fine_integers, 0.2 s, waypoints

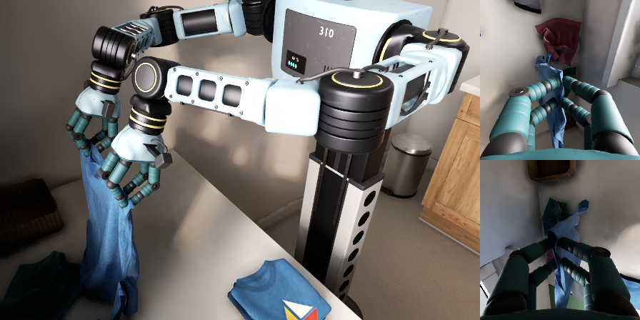R 578 -194 335, 42 0 -91, -91 1 -42, 0, tips 19 -11 130, 19 5 127, -19 6 128, -19 -7 129. L 579 2 335, 42 0 -91, 91 0 42, 0, tips 20 9 128, 19 -7 128, -19 -9 129, -19 7 128. Base. Camera 728 520 759, -51 -65 -56, -79 61 3
57820,-19425,33525,-19783,19915,-4344,0,1865,-1060,12960,1857,505,12716,-1857,617,12835,-1857,-691,12861,57911,182,33483,19845,19807,4289,0,1952,920,12849,1857,-665,12805,-1857,-888,12857,-1857,712,12832,0,0,0

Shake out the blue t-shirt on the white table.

54222,-19190,31525,-20135,20243,-3769,0,1858,863,11945,1857,-1827,11237,-1857,-1960,11133,-1857,1925,11143,54313,418,31483,19811,19839,4344,0,1863,-758,11960,1857,1821,11235,-1857,1762,11174,-1857,-1863,11148,7,1,-3
